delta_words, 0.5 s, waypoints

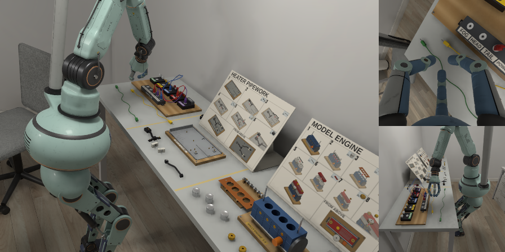R -222 683 1738, -25 81 53, 53 57 -62, 26, tips 0 -21 146, 19 11 147, -18 10 147. Base. Camera 807, 5 48 87, 100 -9 0

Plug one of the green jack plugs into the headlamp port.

R left 105 down 66 away 74 tipaway 4 cw 11 tipleft 11 close 1t500500500i500500500m500500500
